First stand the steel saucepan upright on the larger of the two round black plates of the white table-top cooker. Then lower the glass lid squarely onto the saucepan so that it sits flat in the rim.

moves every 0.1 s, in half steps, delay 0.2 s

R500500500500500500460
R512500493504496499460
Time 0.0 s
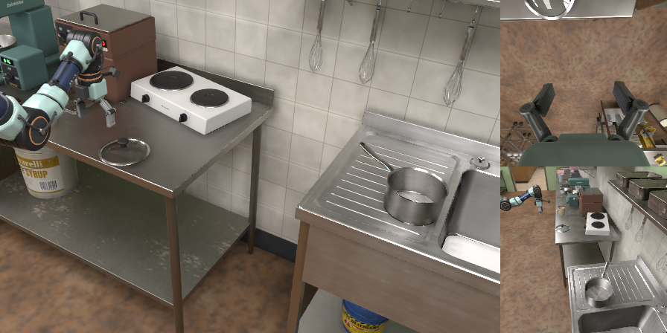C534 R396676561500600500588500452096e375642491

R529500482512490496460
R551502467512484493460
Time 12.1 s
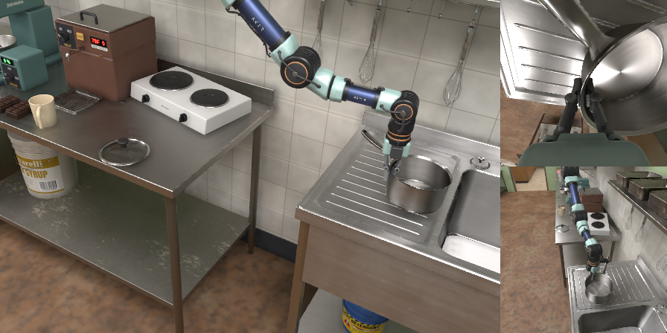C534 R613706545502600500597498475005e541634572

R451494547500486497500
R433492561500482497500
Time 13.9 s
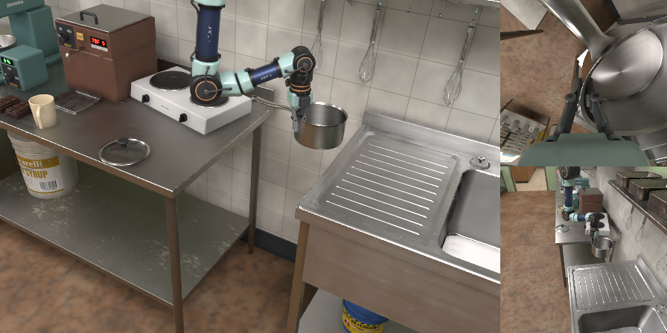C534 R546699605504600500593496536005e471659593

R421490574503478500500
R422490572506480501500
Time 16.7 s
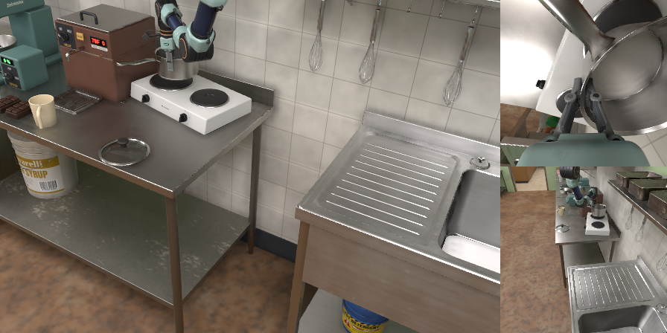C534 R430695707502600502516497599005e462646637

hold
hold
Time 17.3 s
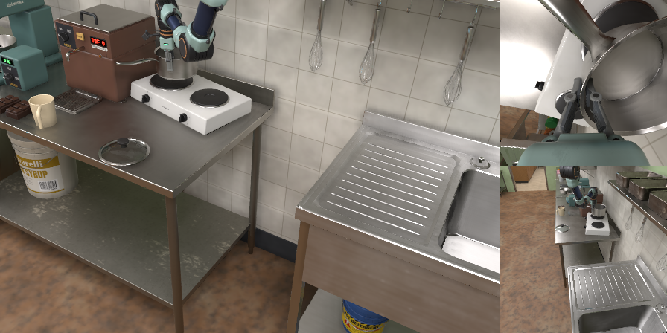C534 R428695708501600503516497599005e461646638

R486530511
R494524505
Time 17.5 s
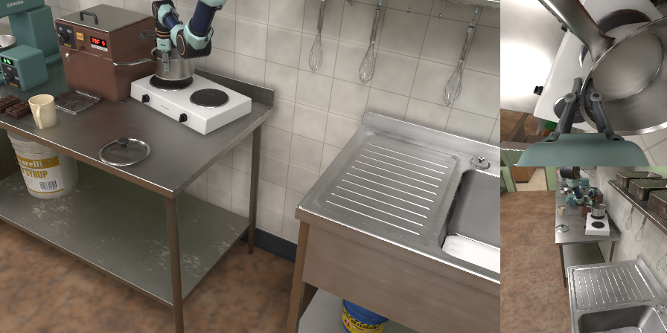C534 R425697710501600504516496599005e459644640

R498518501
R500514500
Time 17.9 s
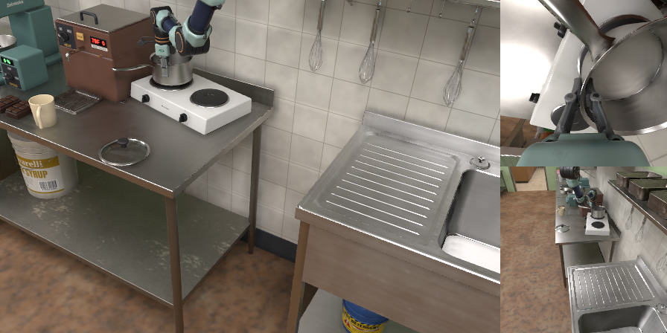C534 R423703711500600504516496599005e458643641

hold
hold
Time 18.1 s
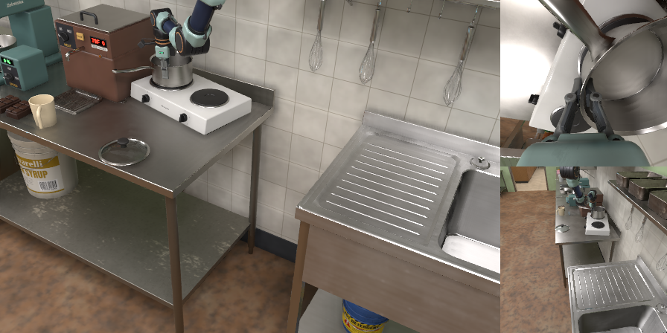C534 R423705711500600504516496599005e458643641

hold
hold
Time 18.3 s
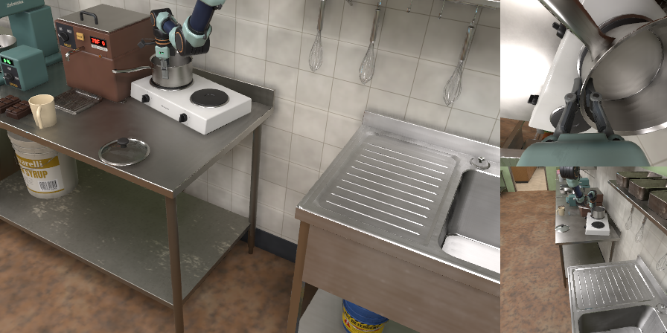C534 R423705711500600504516496599005e458643641

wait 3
R498500501500500500537
hold
R500500500
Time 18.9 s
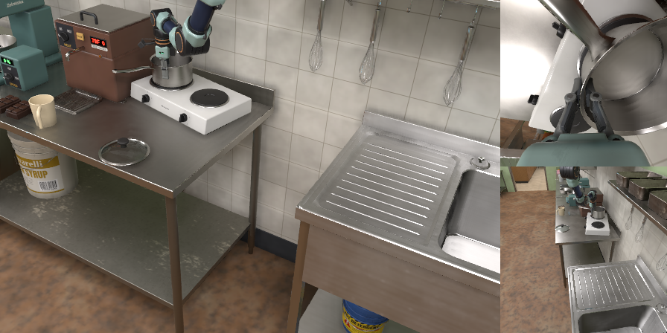C534 R423705711500600504516496599005e458643641

hold
hold
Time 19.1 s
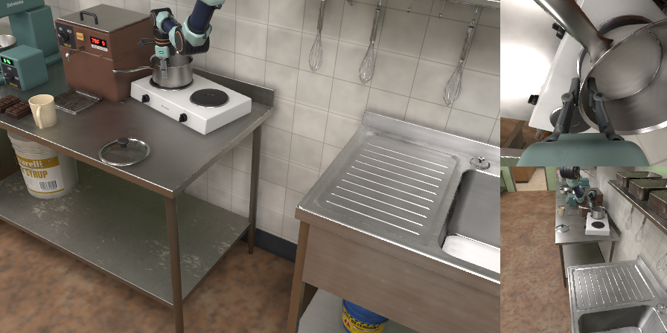C534 R423705712500600504516496599019e458642642

hold
hold
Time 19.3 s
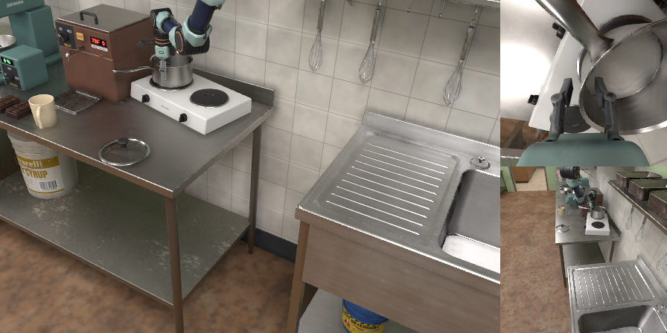C534 R423705712500600504516496599043e458642642

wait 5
R502476499
R500446497
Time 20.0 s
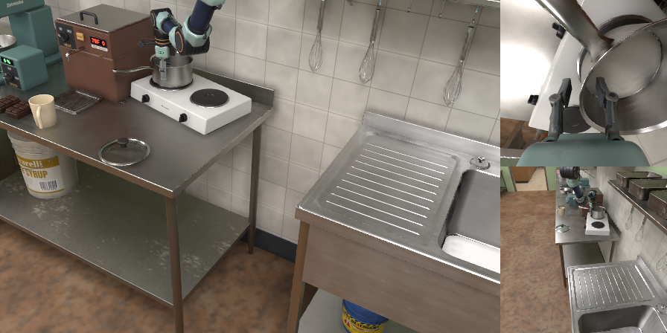C534 R423705712500600504516496599043e458643642

R498420494
R495410484
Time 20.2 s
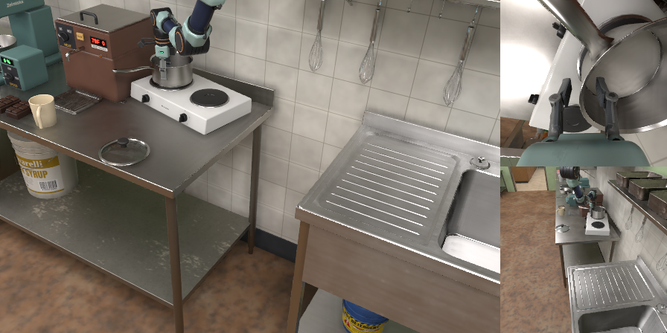C534 R423705712500600504516496599043e458643641

R486432450496500501500
R477470416493500501529
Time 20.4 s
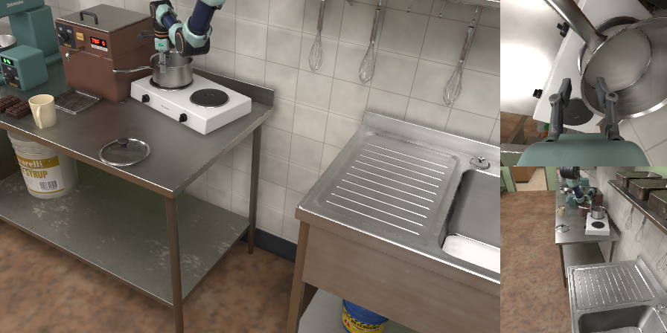C534 R423695711500600504516496599043e458643641

R473504399492500499500
R472526397
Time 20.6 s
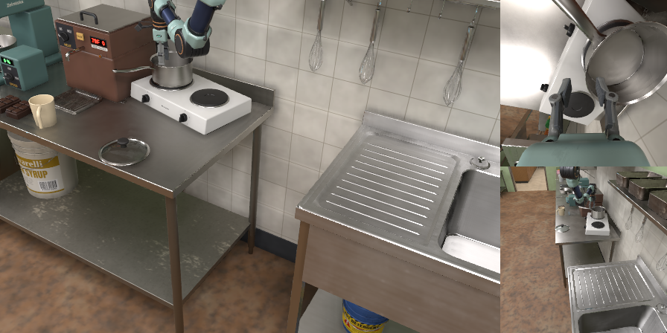C534 R422686706499600504516496599043e458645639

R472538394
R473542396
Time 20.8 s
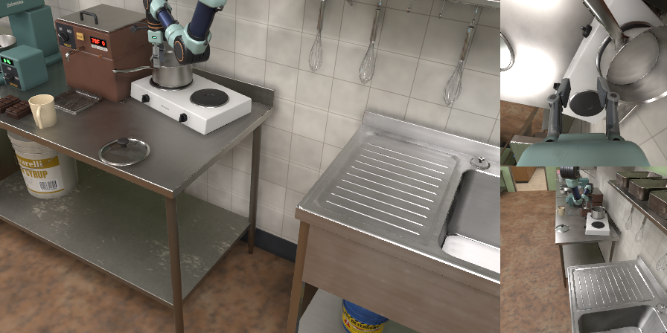C534 R419686696500600502516498599051e458648632

R473542402
R472544397
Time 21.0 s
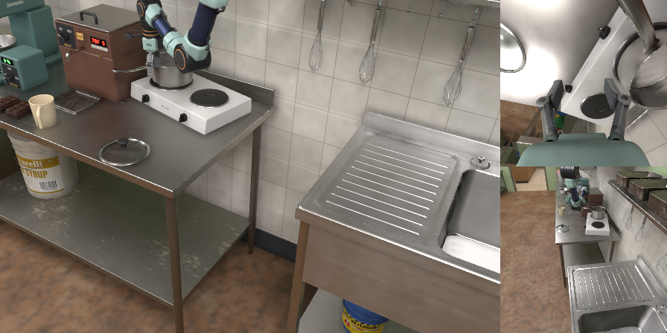C534 R415690684500600501516499599072e460652624

R473542399
R473542399
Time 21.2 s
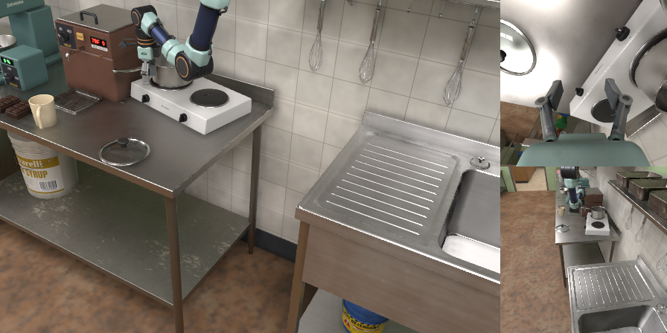C534 R413693676500600501516499599072e462655617

R473544399
R473542402
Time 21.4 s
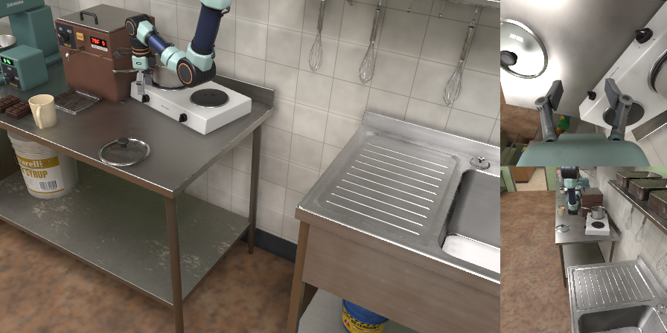C534 R410699663500600501516499599072e464657611

R472542397
R473542399
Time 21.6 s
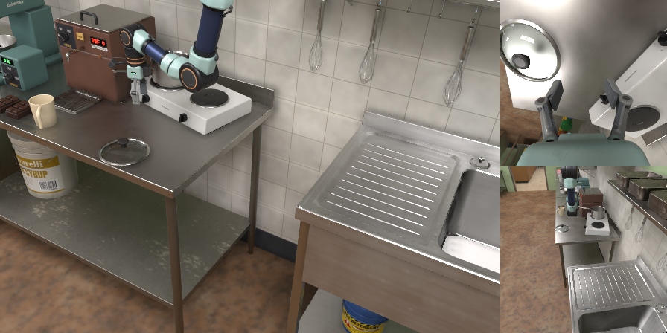C534 R407703654500600501516499599072e467658606

R474542403
R473540406
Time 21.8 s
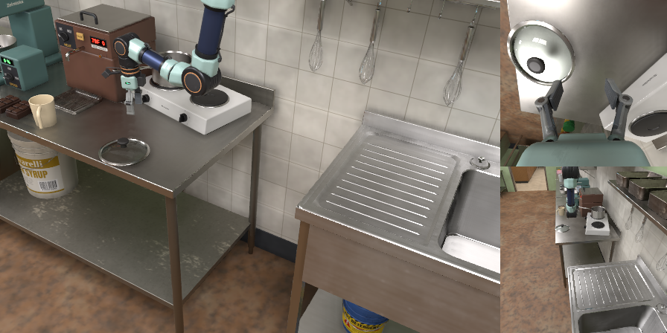C534 R403709640501600501516499599072e469659602

R478530425
R487520449
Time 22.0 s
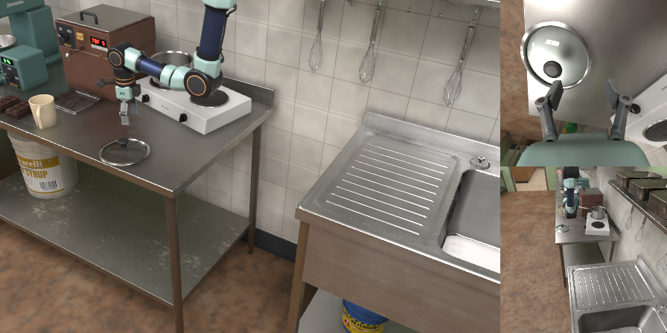C534 R401712632501600501516499599072e471659600

R493512472
hold
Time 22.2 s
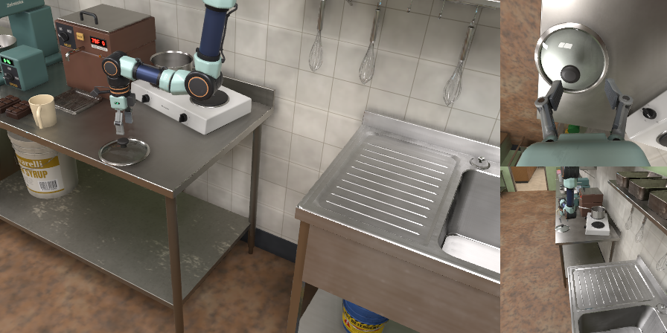C534 R399716623501600501516499599072e471659598

hold
hold
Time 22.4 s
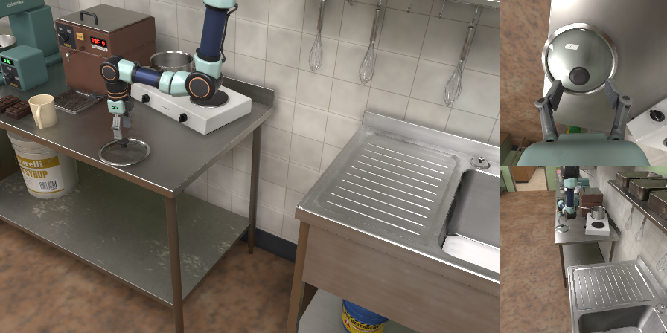C534 R397718618500600501516499599072e471659598

R498512494
R496526488
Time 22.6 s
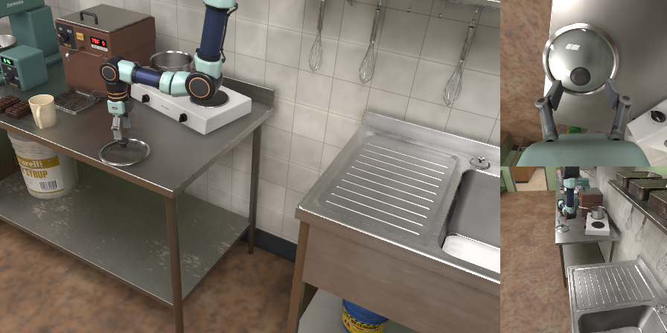C534 R397718618500600500516500599072e471659598

R497534493
R499536498
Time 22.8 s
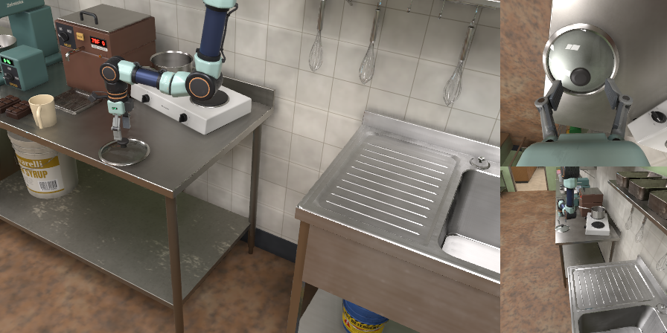C534 R397718618500600500516500599072e471659598

R500532500
R500524500
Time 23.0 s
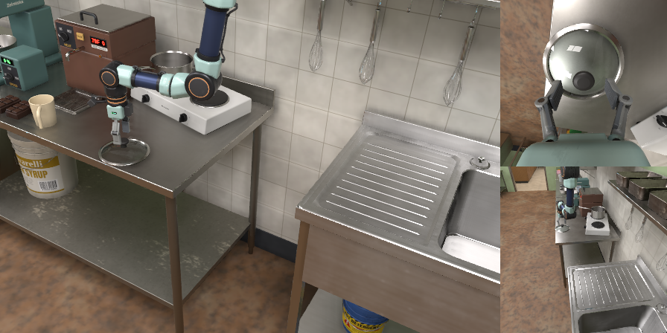C534 R397723616500600500516500599072e471659598

R500514500
hold
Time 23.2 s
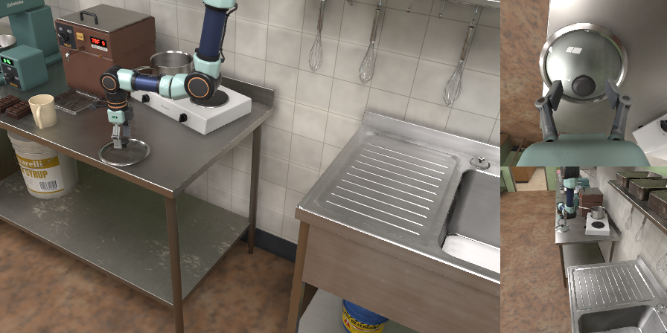C534 R397727616500600500516500599072e470659598

hold
R500498500501500502460
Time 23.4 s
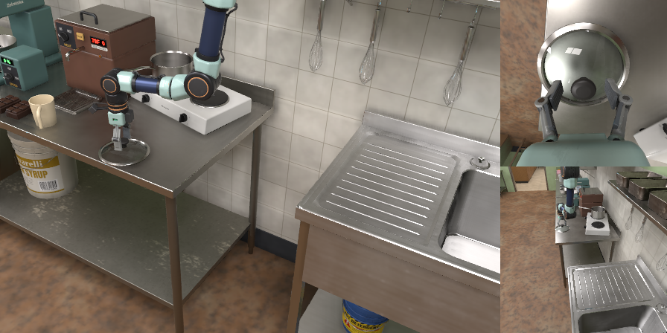C534 R397728616500600500516500599072e470659598

R500500500500500500460
R500500500500500500460
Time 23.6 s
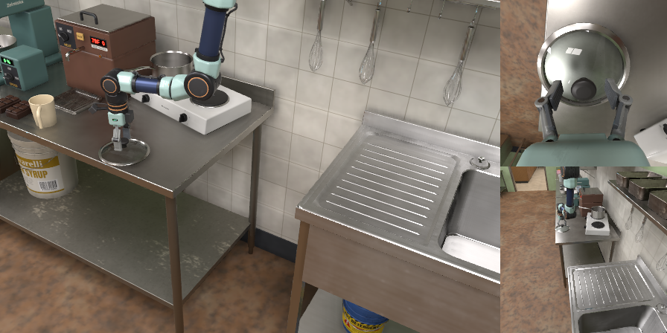C534 R397729616500600500516500599072e470659598

R500500500500500500460
R502500499500500500460
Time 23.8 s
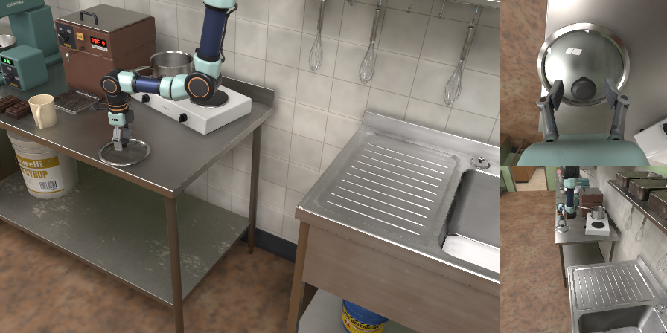C534 R397729616500600500516500599064e470659598

R500500500500500500460
hold
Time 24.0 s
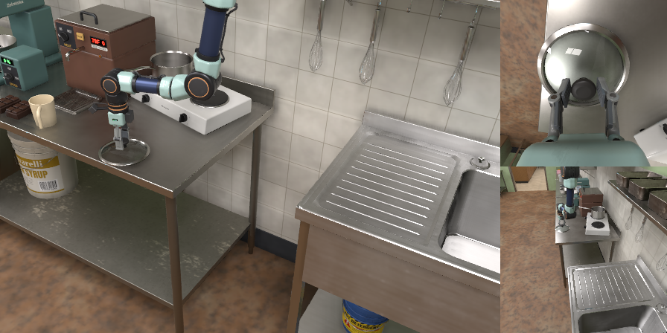C534 R397728616500600500516500599045e470659598

hold
hold
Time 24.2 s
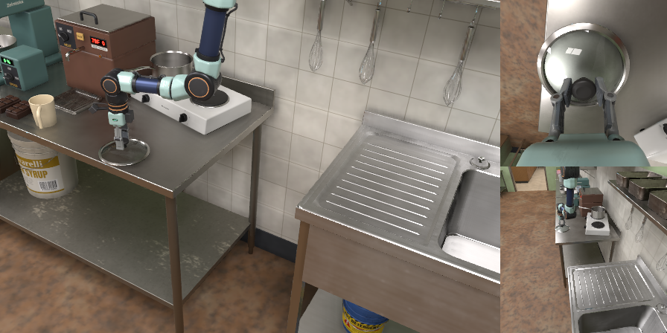C534 R397729616500600500516500599039e470659598

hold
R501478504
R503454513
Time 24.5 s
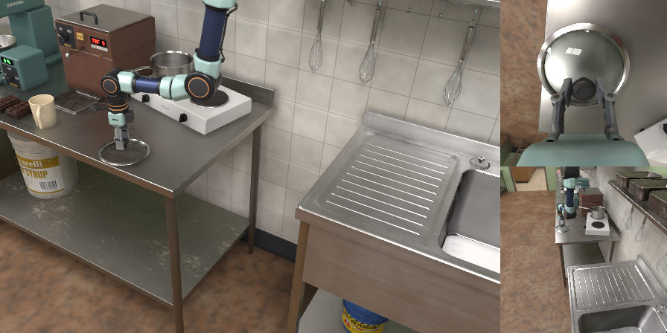C534 R397728616500600500516500599039e470659598

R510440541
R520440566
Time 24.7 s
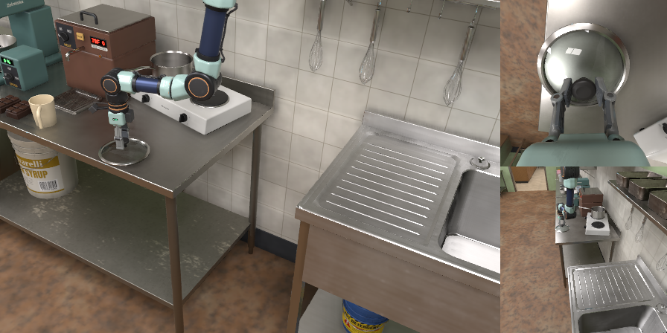C534 R397727616500600500516500599039e471659598

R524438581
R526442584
